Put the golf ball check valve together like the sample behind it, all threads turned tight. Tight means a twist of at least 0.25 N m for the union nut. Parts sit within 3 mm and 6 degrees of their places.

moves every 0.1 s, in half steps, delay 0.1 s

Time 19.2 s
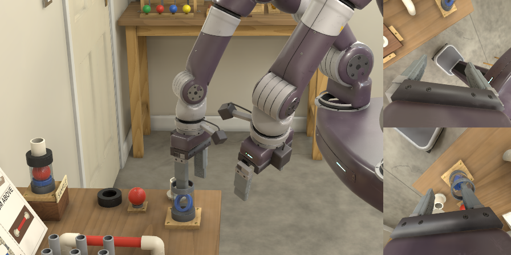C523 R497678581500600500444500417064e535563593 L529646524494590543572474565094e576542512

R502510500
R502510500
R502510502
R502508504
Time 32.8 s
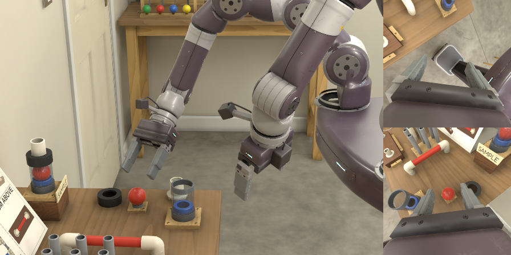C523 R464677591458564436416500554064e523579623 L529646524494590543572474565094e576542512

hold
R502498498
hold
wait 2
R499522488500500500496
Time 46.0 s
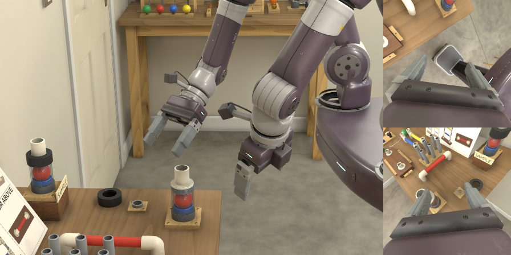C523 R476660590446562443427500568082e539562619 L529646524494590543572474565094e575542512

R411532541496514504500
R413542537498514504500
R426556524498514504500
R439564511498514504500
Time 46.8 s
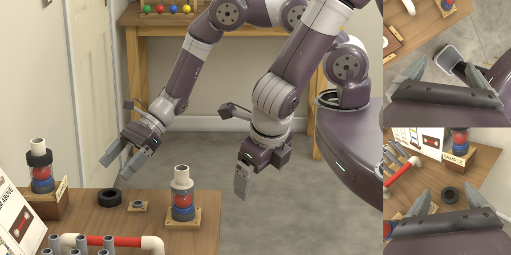C523 R448680600436558450439500579082e521586623 L529646524494590543572474565094e576542512

hold
hold
R493524491500500500496
R487548485
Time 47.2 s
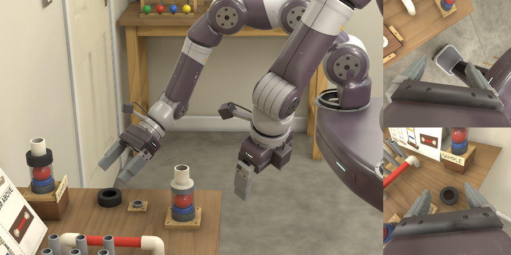C523 R448681599434558451440500580082e521587622 L529646524494590543572474565094e576542512

R487556485
R491548491
R496534494
R500520496
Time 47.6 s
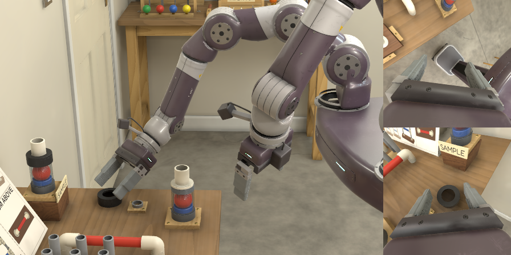C523 R445692597435558451440500580078e517597621 L529646524494590543572474565094e576542512

R502508498
hold
hold
R500498500500500500460
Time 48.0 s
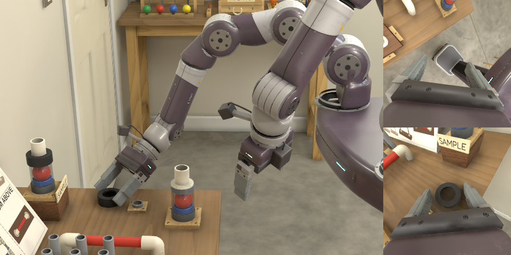C523 R445695596435558451440500580078e517600621 L529646524494590543572474565094e576542512

R500498500500500500460
R502498500500500500460
R502498500500500500490
R504494500500500500490
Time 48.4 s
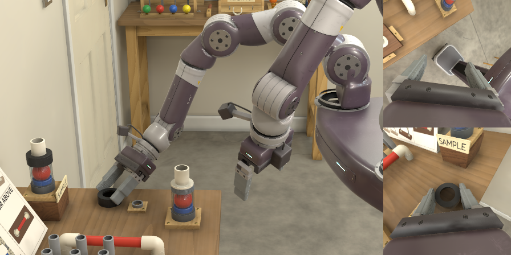C523 R444695596435558451440500580058e517600621 L529646524494590543572474565094e576542512

R508468501500500502490
R512438503
R524414500500498500500
R536404497500496498500
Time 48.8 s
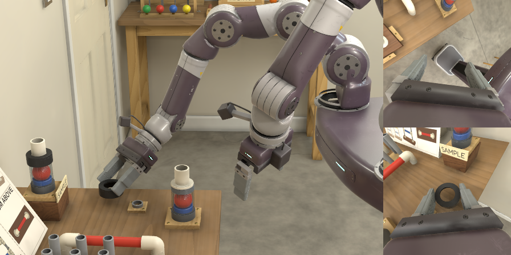C523 R446686597434557451440499580058e518595621 L529646524494590543572474565094e576542512

R548404492
R559410489498496500500
R573422484498494500500
R583432481
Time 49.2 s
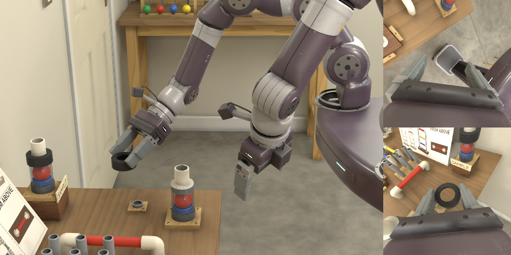C523 R456667595435557450439499579058e527576620 L529646524494590543572474565094e576542512

R593446478500494498500
R599456480
R603470484500494500500e556454493
R607478485e552460498 Le496498498
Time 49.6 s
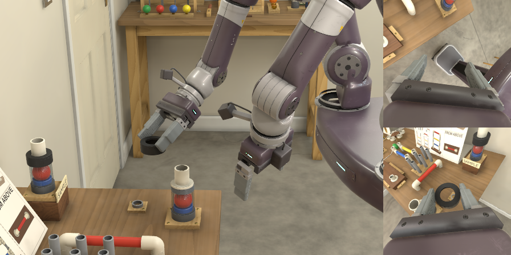C523 R475657591436557448437499577058e541562618 L529646524494590543572474565094e575542512

R608484491498496500500
R608488493498494498500
R597496486
R578506476500496498500
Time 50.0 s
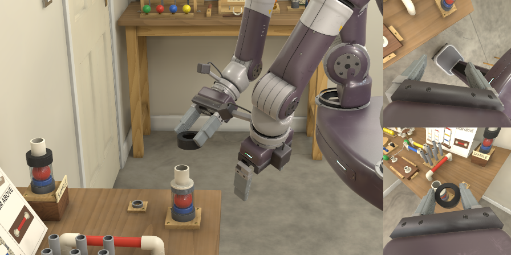C523 R497653589438557446434500576058e552555618 L529646524494590543572474565094e575541511

R540514471500496500500
R506518475
R493514487
hold
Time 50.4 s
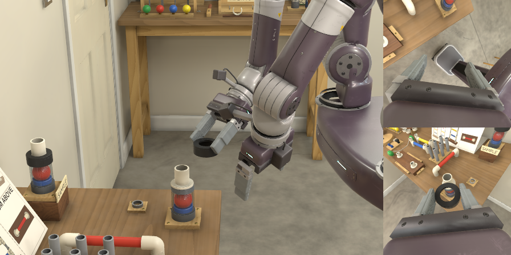C523 R503656584439557445433500574058e554555615 L529646524494590543572474565094e575541512

R502500500
R504498500
R500498498
R485496485
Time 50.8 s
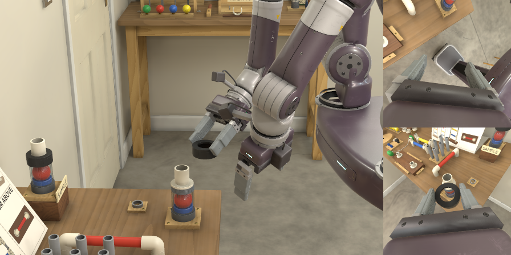C523 R503657584439557445433500574058e553556615 L529646524494590543572474565094e575541512

R467496471
R456498457
R452500456
R459504463
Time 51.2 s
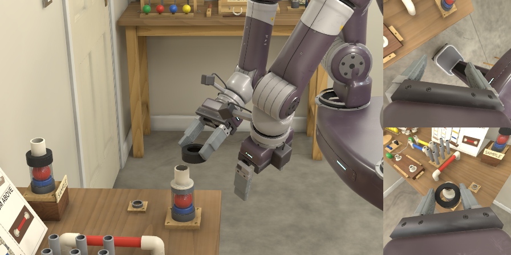C523 R495657577439558445433500574058e551557611 L529646524494590543572474565094e575541512

R470510472
R485518485
R494524495
R500524500
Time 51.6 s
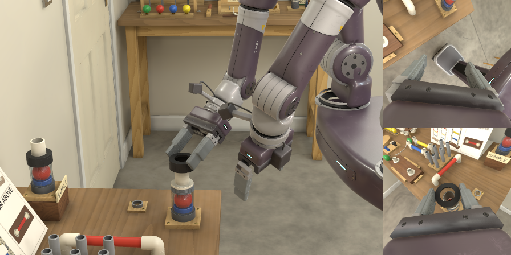C523 R490660572439557445433500574058e547560607 L529646524494590543572474565094e575541512

R502522500
R502516500
R502514500e500514500
R502514502e504516502 Le508504501
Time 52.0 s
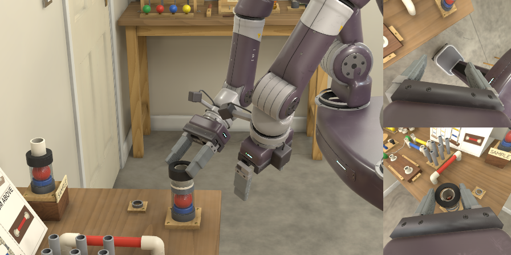C523 R489665572439557445433500574058e543564606 L529646524494590543572474565094e575541512

R502516502e502518500 Le504500502
R502516500e496518500 Le498496500
R502520500e496520498 Le498498498
R502518500e498518500 Le498498500
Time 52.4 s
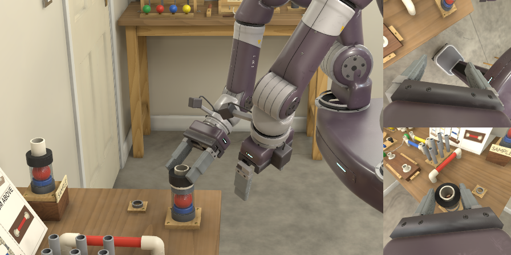C523 R489669572439557445433500574058e543568606 L529646524494590543572474565094e576542512

R502514502e496514500
R502508500e498510500 Le500498500
hold
hold
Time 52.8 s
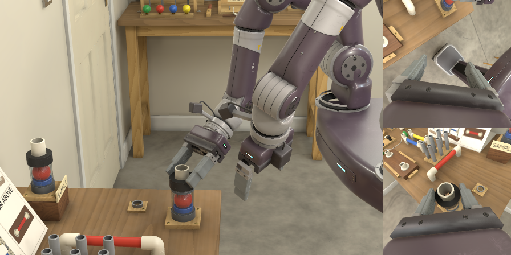C523 R489671572439557445433500574059e543571606 L529646524494590543572474565094e575542512

hold
hold
R502498500
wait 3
R502498500500500500518
hold
hold
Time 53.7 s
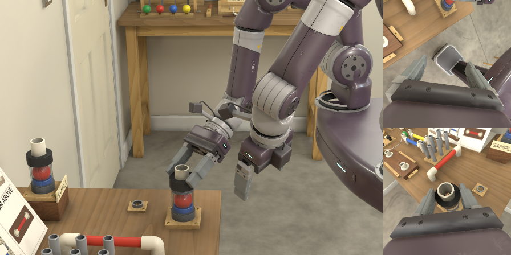C523 R489671572439557445433500574060e543571606 L529646524494590543572474565094e575542512

hold
R504492506 L495500510498500500500
R512476521e526480518 L479504532494502500500
R511462541e539474531 L460506555488504499500
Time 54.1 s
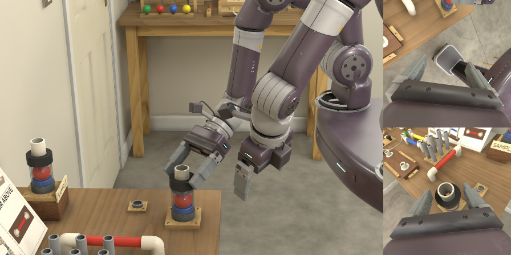C523 R490671572439557445433500574076e543571607 L529646525494590542572474565094e575542512

R498460554e525472538 L448508573484506499500e480502520
R479466560 L441510583480508500500e456516546
R461478561 L435512586480508500500e448522552
R445484563500502500500 L435512586480508500500e446524555
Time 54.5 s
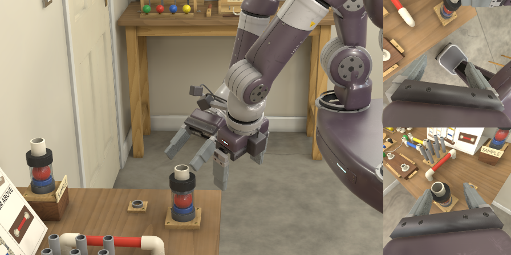C523 R489663582439557445433500574076e548565614 L519648538496595532574481564094e568544519

R431490568 L435512586480508500500e447532559
R420492571500504500500 L437512585482508499500e447540563
R412496571 L437516585482506501500e447548565
R409498570 L440528581480506502500e445558567
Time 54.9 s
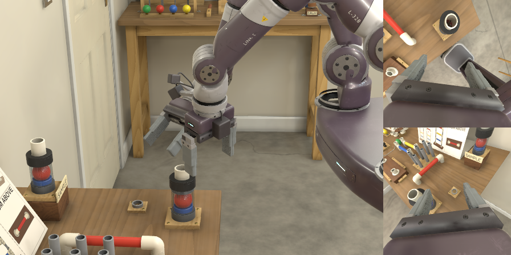C523 R475661596439557446434500575076e542566622 L505651556499598518578489562094e556551531

R413500565502504500500 L447550569480508502500e443570567
R422500557 L460570553482508499500e447576559
R441498541 L475586532488506501500e454574546
R464498525500502502500 L487584515492504503500e464562531
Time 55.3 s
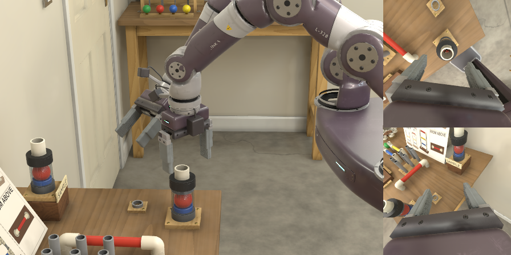C523 R457662610438558447435501576076e533572629 L493660571501600503581497559094e545565545

R487496507 L498566504e477546518
L502542500500500502500e485528507
L502518498e492514503
R502498498 L502504498e496506500
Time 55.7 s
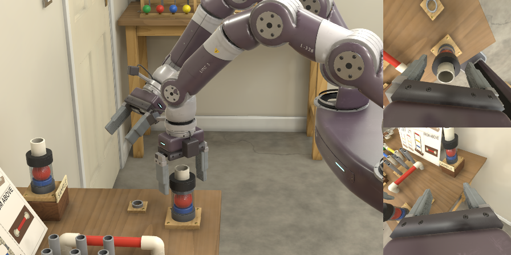C523 R452662614437557447436500576076e531575631 L491675573500600500582500558094e540575549

Le498502500
hold
L502498498500500500476
L502498494
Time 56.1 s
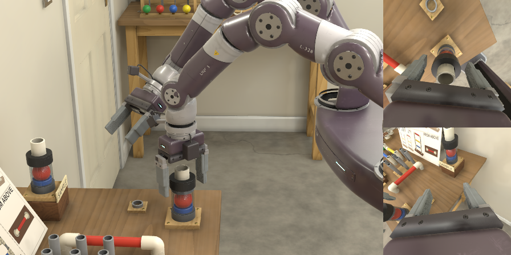C523 R452662614437557447436500577076e531575631 L491675573500600500582500558094e540575549

hold
L502498496
L502498498500500500484
hold
